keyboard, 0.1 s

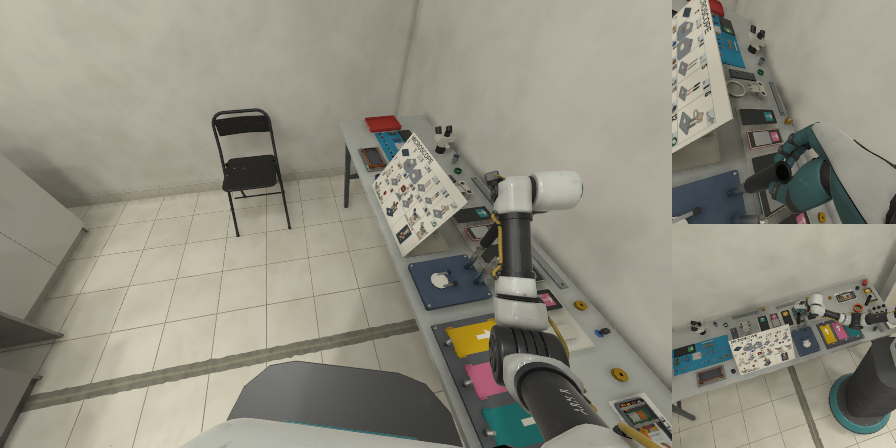R 461 510 449, 1 100 1, 56 -1 83, 21, tips 15 28 124, 24 64 125, 6 65 125, -10 43 56, -22 41 51. Base. Camera 783, 0 76 65, 100 0 0

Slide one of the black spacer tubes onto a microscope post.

> f6 x15
